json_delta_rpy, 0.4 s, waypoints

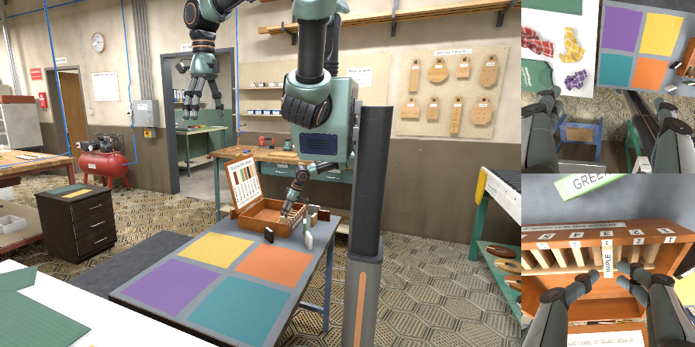R 292 -365 891, 34 0 -94, 5 100 2, 23, tips 0 -21 146, 12 20 147, -12 19 147. L 313 327 1432, 0 0 -100, 0 -100 0, 126, tips 0 75 145, 12 -74 147, -12 -74 147. Base. Camera -113 1004 1458, 36 -90 -24, -93 -37 0

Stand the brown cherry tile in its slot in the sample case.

{"right": {"position": {"x": 8.9, "y": -0.7, "z": 28.0}, "rotation": {"roll": 0.1, "pitch": 0.6, "yaw": -0.6}, "grip": 0.28, "thumb": {"thumb_x": 0.0, "thumb_y": -5.8, "thumb_z": 0.0}, "index": {"index_x": 0.0, "index_y": 6.8, "index_z": 0.0}, "middle": {"middle_x": 0.0, "middle_y": 6.8, "middle_z": 0.0}}, "left": {"position": {"x": 0.5, "y": -0.2, "z": -0.2}}, "base": {"forward": -0.1, "left": -0.5, "turn_left": 0.0}}
